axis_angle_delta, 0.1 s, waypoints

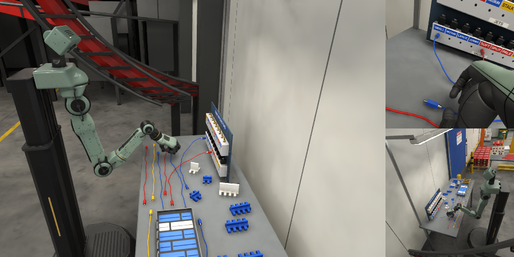R 555 124 30, 7 28 -96, 97 -22 0, 12, tips 22 35 128, 23 78 131, 8 53 90, -13 48 80. Base. Camera 387 -1327 885, 19 88 -43, 98 -21 1

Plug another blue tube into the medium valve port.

position: 0.5 1.8 -1.5; rotation: 0.08 -0.12 -0.99 1.2; thumb: 0.0 0.0 0.0; index: 0.0 0.1 0.0; middle: 0.0 0.0 0.0; ring: 0.0 0.0 0.0
base: 0.0 0.0 0.0
